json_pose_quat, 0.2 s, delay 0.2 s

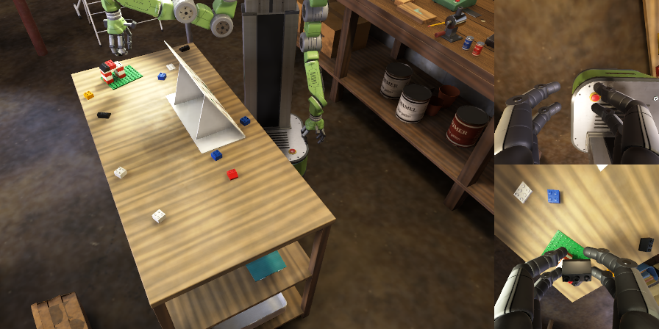R 182 -673 979, 0 0 -100, 97 -22 0, 23, tips 19 -21 145, 18 18 145, -18 29 147, -18 -30 147. L 248 206 443, 0 0 -100, 0 -100 0, 49, tips 18 33 146, 18 -33 146, -18 -33 146, -18 33 146. Base. Camera 1737 -195 1865, -68 2 -73, 5 100 -2
{"right": {"position": [0.182, -0.673, 0.979], "rotation": [0.000, -0.782, -0.623, 0.001], "gripper": 0.023, "thumb": [0.019, -0.021, 0.145], "index": [0.018, 0.018, 0.145], "middle": [-0.018, 0.029, 0.147], "ring": [-0.018, -0.030, 0.147]}, "left": {"position": [0.248, 0.206, 0.443], "rotation": [0.001, -1.000, 0.000, 0.000], "gripper": 0.049, "thumb": [0.018, 0.033, 0.146], "index": [0.018, -0.033, 0.146], "middle": [-0.018, -0.033, 0.146], "ring": [-0.018, 0.033, 0.146]}, "base": [0.000, 0.000, 0.000]}

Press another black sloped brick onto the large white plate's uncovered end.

{"right": {"position": [0.182, -0.672, 0.979], "rotation": [0.001, -0.782, -0.623, 0.002], "gripper": 0.000, "thumb": [0.019, 0.000, 0.136], "index": [0.018, -0.009, 0.132], "middle": [-0.018, -0.013, 0.128], "ring": [-0.018, 0.012, 0.127]}, "left": {"position": [0.249, 0.206, 0.443], "rotation": [0.000, -1.000, 0.000, 0.000], "gripper": 0.050}, "base": [-0.061, -0.026, -0.001]}
